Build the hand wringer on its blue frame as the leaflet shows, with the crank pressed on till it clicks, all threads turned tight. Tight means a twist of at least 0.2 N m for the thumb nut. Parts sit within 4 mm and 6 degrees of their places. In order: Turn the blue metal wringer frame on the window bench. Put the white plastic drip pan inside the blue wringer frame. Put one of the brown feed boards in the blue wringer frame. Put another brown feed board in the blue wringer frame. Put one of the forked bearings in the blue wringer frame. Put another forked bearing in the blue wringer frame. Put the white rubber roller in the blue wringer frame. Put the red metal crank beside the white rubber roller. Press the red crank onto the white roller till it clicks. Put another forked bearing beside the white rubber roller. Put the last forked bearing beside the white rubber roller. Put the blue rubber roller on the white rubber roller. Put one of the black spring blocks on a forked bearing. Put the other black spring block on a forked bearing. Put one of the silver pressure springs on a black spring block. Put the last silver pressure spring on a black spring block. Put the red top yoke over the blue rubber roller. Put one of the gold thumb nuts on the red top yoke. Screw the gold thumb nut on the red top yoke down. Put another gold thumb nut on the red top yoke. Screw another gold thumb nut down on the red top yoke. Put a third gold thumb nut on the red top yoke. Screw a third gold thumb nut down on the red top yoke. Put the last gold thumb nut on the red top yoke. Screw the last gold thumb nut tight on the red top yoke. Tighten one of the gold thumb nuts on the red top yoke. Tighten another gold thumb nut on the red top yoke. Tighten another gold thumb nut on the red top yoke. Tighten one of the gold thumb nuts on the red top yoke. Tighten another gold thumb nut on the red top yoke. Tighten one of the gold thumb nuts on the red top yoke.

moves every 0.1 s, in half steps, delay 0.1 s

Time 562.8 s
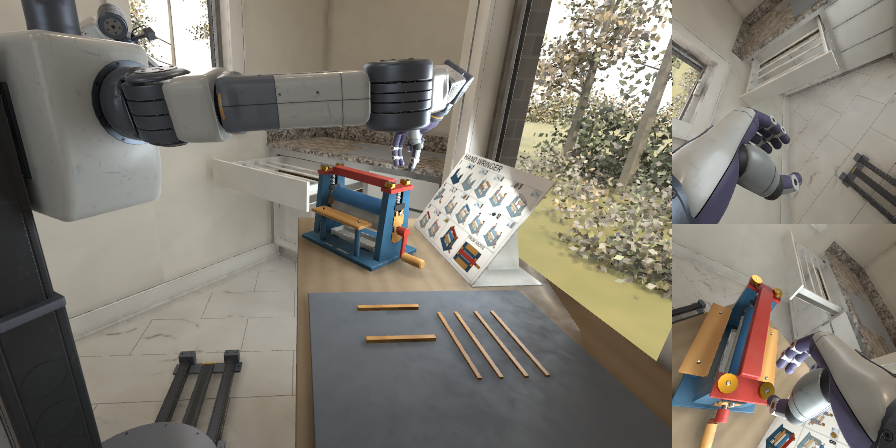C521 R550541477500600500456500590038t515520624i524573625m506573625r490540566l478539560e524500387 L359510546500600500472500404042t515482625i521425625m504424625r488424622l473422609e282503505

R500500500500498500500
hold
R500500500500500500500
R500510500t500503500i500499500m500499500
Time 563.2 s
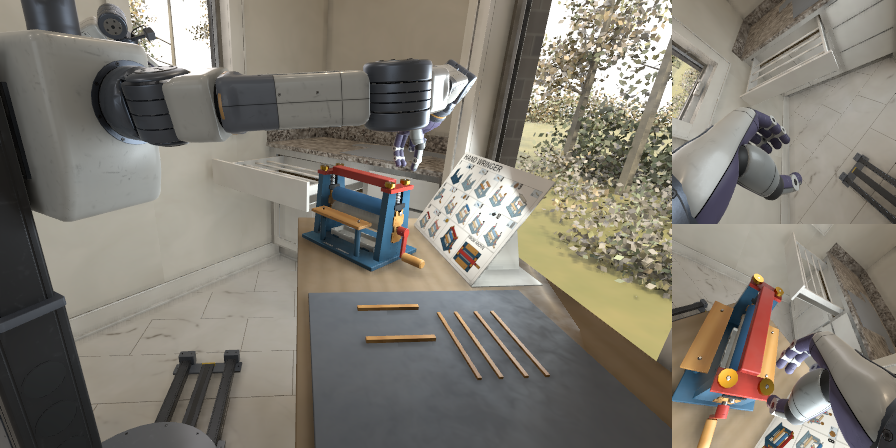C521 R550541477500600500456500590038t515520624i524573625m506573625r490540566l478539560e524500387 L358510546500600500472500404042t515482625i521425625m504424625r488424622l473422609e282503505

R500526500t501512498i499495499m500494498r500500498l501501498
R500538500t500506500i500498500m500497500r500500499l500500499
R500538500t499497501i500501501m500501501r500500501l501500500
R500532500r500500501l500500501
